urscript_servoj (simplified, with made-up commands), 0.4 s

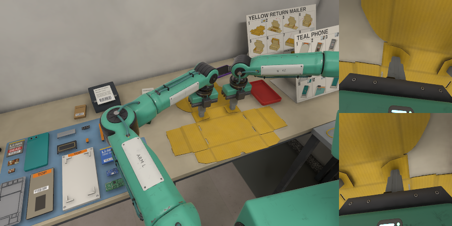R joints 107 21 -113 83 -72 76 -128, 655 -87 21, 0 0 -100, 8 -100 0, 0. L joints 93 22 -91 84 92 -90 67, 644 61 21, 1 0 -100, 8 -100 0, 0. Torso joints 452. Base. Camera 15 308 687, 70 -12 -70, -20 -98 -3
right: servoj([1.8671, 0.3681, -1.9721, 1.4502, -1.2587, 1.3259, -2.2379])
right: rq_move(255)
left: servoj([1.6151, 0.3786, -1.5856, 1.4666, 1.6029, -1.5735, 1.1712])
left: rq_move(255)
set_torso([0.452])
set_base([0.000, 0.000, 0.0000])

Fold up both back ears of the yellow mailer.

right: servoj([1.9573, 0.4352, -1.9242, 1.5051, -1.2135, 1.4199, -2.2206])
left: servoj([1.6874, 0.4234, -1.5215, 1.5112, 1.6639, -1.6713, 1.1571])
